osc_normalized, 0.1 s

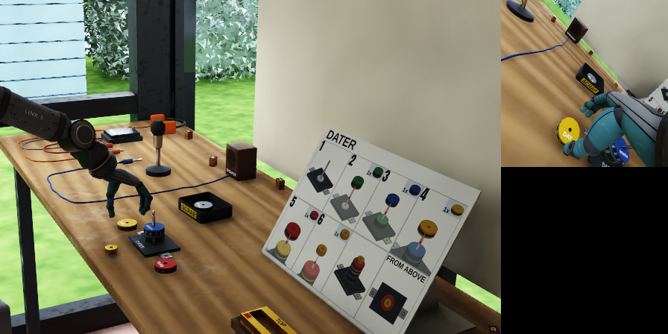R 478 -65 841, 0 0 -100, 93 -38 0, 56, tips 12 5 105, 20 73 106, 5 73 105. Base. Camera -360 -1284 1459, 67 67 -33, 71 -70 4

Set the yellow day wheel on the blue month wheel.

[0.000, 0.000, 0.000, 0.000, 0.000, 0.000, -0.39, 0.000, 0.000, 0.000, 0.000, 0.000, 0.000, 0.000, 0.000, 0.000, 0.000, 0.000, 0.000]
